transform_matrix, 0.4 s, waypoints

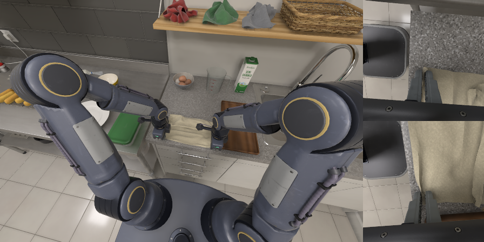R 365 -86 13, 0 0 -100, 100 0 0, 7. L 367 180 13, 0 0 -100, 100 0 0, 5. Base. Head 11 54. Camera 43 15 635, 58 12 -81, 20 -98 0
right matrix: -0.004 1.000 -0.005 0.365 1.000 0.004 -0.005 -0.086 -0.005 -0.005 -1.000 0.013; gripper: 0.007
left matrix: -0.004 1.000 0.005 0.367 1.000 0.004 -0.001 0.180 -0.001 0.005 -1.000 0.013; gripper: 0.005
base: 0.000 0.000 0.000
head: 0.199 0.937

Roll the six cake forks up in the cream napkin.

right matrix: -0.004 1.000 -0.005 0.366 1.000 0.004 -0.005 -0.085 -0.005 -0.005 -1.000 0.013; gripper: 0.004
left matrix: -0.004 1.000 0.003 0.369 1.000 0.004 -0.002 0.180 -0.002 0.003 -1.000 0.010
